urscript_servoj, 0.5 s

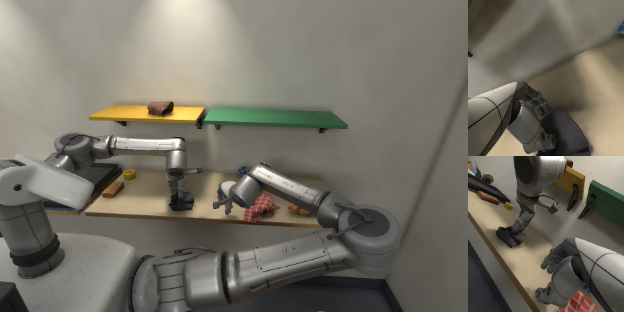R joints 46 106 -39 131 -104 35 -143, 502 -294 68, 29 11 -95, 89 35 31, 38, tips 14 24 134, 25 78 136, 6 78 135, -11 79 131. L joints 104 22 -81 81 -112 95 -76, 618 -88 32, 3 1 -100, -91 -42 -3, 45, tips 14 -20 134, 25 -82 136, 7 -81 135, -11 -82 132. Torso joints 502. Base. Camera -238 -360 622, 91 4 -42, 5 -100 2
servoj([0.8083, 1.8451, -0.6833, 2.2800, -1.8098, 0.6161, -2.4916]) # right
rq_move(162) # right
set_thumb([0.014, 0.024, 0.134]) # right
set_index([0.025, 0.078, 0.136]) # right
set_middle([0.006, 0.078, 0.135]) # right
set_ring([-0.011, 0.079, 0.131]) # right
servoj([1.8195, 0.3917, -1.4079, 1.4222, -1.9499, 1.6559, -1.3260]) # left
rq_move(143) # left
set_thumb([0.014, -0.020, 0.134]) # left
set_index([0.025, -0.082, 0.136]) # left
set_middle([0.007, -0.081, 0.135]) # left
set_ring([-0.011, -0.082, 0.132]) # left
set_torso([0.502])
set_base([0.000, 0.000, 0.0000])

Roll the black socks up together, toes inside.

servoj([0.8086, 1.8438, -0.6835, 2.2790, -1.8097, 0.6168, -2.4923]) # right
set_index([0.025, 0.078, 0.135]) # right
servoj([1.8195, 0.3814, -1.4244, 1.4351, -1.9745, 1.6564, -1.3001]) # left
rq_move(144) # left
set_thumb([0.013, -0.020, 0.133]) # left
set_ring([-0.012, -0.082, 0.132]) # left
